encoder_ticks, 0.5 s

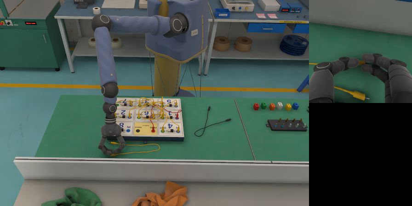R joints 35 113 -68 87 -30 5 -149, 434 -1114 28, 40 -35 -85, -66 -75 0, 5, tips 0 -15 158, 15 13 159, -15 13 159. Torso joints 553. Base. Camera 1166 -1551 1194, -50 53 -68, 71 70 2
2442,3339,1269,3038,1706,2103,355,5,0,-15,158,15,13,159,-15,13,159,553,0,0,2048

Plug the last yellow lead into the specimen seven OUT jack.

2452,3348,1285,3039,1680,2111,349,22,0,-23,159,15,21,160,-15,21,160,554,0,0,2048
